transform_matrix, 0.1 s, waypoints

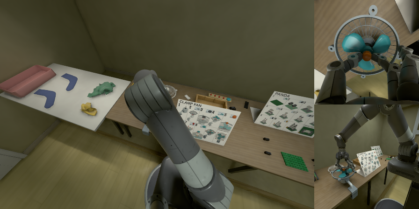R 488 391 161, 0 1 -100, -66 -76 -1, 22, tips 0 -23 175, 30 95 176, 0 22 178, -30 94 176. Base. Camera 11 181 850, 58 20 -79, 32 -95 0
matrix: 0.755 -0.655 0.001 0.488 -0.655 -0.755 0.007 0.391 -0.003 -0.006 -1.000 0.161; gripper: 0.022; thumb: 0.000 -0.023 0.175; index: 0.030 0.095 0.176; middle: 0.000 0.022 0.178; ring: -0.030 0.094 0.176
base: 0.000 0.000 0.000

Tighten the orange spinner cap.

matrix: 0.376 -0.927 -0.004 0.489 -0.927 -0.376 0.004 0.391 -0.006 0.003 -1.000 0.161; gripper: 0.006; thumb: 0.000 -0.019 0.174; middle: 0.000 0.016 0.176
base: 0.000 0.000 -0.001
